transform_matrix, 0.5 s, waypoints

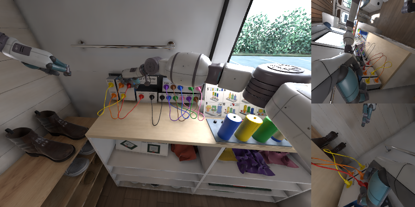R 901 178 149, 44 28 -85, 11 93 36, 15, tips 24 34 133, 26 82 135, 8 55 99. L 746 437 281, 65 -5 -76, 8 100 0, 13, tips 24 -35 133, 26 -82 135, 9 -54 93. Base. Head 0 35. Camera 264 0 454, 81 0 -58, 0 -100 0
right matrix: -0.889 0.113 0.443 0.901 0.256 0.926 0.277 0.178 -0.379 0.360 -0.852 0.149; gripper: 0.015; thumb: 0.024 0.034 0.133; index: 0.026 0.082 0.135; middle: 0.008 0.055 0.099
left matrix: -0.759 0.080 0.646 0.746 0.062 0.997 -0.050 0.437 -0.648 0.002 -0.761 0.281; gripper: 0.013; thumb: 0.024 -0.035 0.133; index: 0.026 -0.082 0.135; middle: 0.009 -0.054 0.093
base: 0.000 0.000 0.000
head: -0.002 0.619

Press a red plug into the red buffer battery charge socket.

right matrix: -0.890 0.113 0.442 0.890 0.255 0.927 0.276 0.169 -0.378 0.359 -0.854 0.176; gripper: 0.014; index: 0.026 0.082 0.136; middle: 0.008 0.054 0.095
left matrix: -0.759 0.079 0.647 0.746 0.062 0.997 -0.050 0.437 -0.648 0.002 -0.761 0.281; thumb: 0.025 -0.035 0.133; middle: 0.009 -0.054 0.092
